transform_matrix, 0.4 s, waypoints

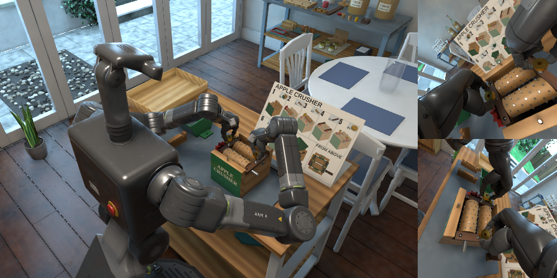R 464 -99 188, 0 0 -100, 33 94 0, 12, tips 16 28 124, 16 65 125, 6 45 62, -10 43 56, -22 42 51. L 461 40 190, 1 2 -100, -100 -2 -1, 11, tips 15 -29 124, 16 -64 125, 7 -45 63, -10 -43 56, -22 -42 51. Base. Camera -295 -637 1035, 53 55 -65, 72 -69 0
right matrix: -0.943 0.332 0.003 0.464 0.332 0.943 -0.004 -0.099 -0.004 -0.003 -1.000 0.188; gripper: 0.012; thumb: 0.016 0.028 0.124; index: 0.016 0.065 0.125; middle: 0.006 0.045 0.062; ring: -0.010 0.043 0.056; little: -0.022 0.042 0.051
left matrix: 0.016 -1.000 0.014 0.461 -1.000 -0.015 0.023 0.040 -0.023 -0.014 -1.000 0.190; gripper: 0.011; thumb: 0.015 -0.029 0.124; index: 0.016 -0.064 0.125; middle: 0.007 -0.045 0.063; ring: -0.010 -0.043 0.056; little: -0.022 -0.042 0.051
base: 0.000 0.000 0.000

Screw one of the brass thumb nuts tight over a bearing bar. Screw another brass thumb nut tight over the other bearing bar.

right matrix: -0.943 0.334 0.003 0.463 0.334 0.943 -0.005 -0.099 -0.004 -0.003 -1.000 0.173; gripper: 0.000; thumb: 0.016 0.040 0.121; index: 0.018 0.052 0.121; middle: 0.006 0.045 0.063; ring: -0.010 0.042 0.056; little: -0.022 0.042 0.050
left matrix: 0.017 -0.999 0.027 0.461 -0.999 -0.016 0.038 0.040 -0.038 -0.028 -0.999 0.174; gripper: 0.000; thumb: 0.016 -0.042 0.120; index: 0.018 -0.051 0.121; little: -0.021 -0.041 0.051
